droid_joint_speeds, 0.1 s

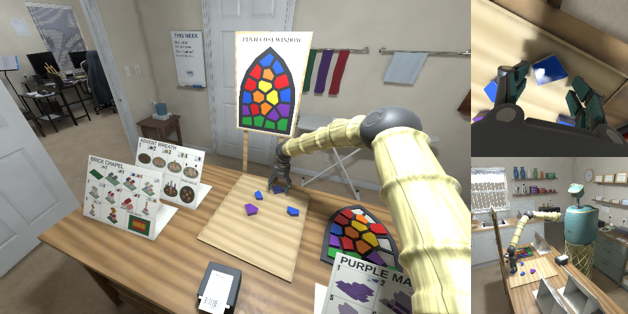R joints 108 18 28 68 -44 -51 40, 925 -239 912, 0 0 -100, -30 -96 0, 78. Torso joints 759. Base. Head 0 33. Camera 139 -1 1627, 83 0 -55, 0 -100 0

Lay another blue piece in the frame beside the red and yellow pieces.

[-0.04, -0.02, 0.00, -0.03, 0.01, 0.02, 0.00, 0.30, 0.000, 0.000, 0.000, 0.00, 0.00, 0.00]
